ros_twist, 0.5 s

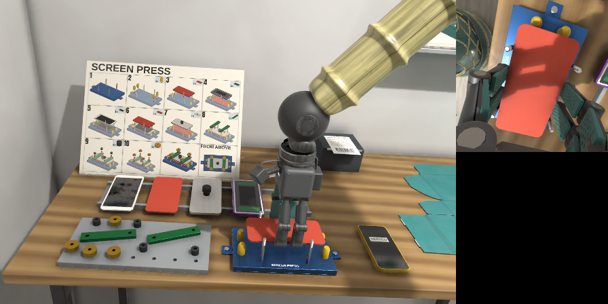R 621 -174 71, -1 0 -100, 87 -48 -1, 72. Base. Camera 172 249 533, 76 -47 -46, -49 -87 7

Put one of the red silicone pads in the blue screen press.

twist: {linear: {x: 0.000, y: -0.001, z: -0.048}, angular: {x: 0.00, y: 0.00, z: 0.00}}
gripper: {position: 0.063}
cmd_vel: {linear: {x: 0.000, y: 0.000}, angular: {z: 0.000}}
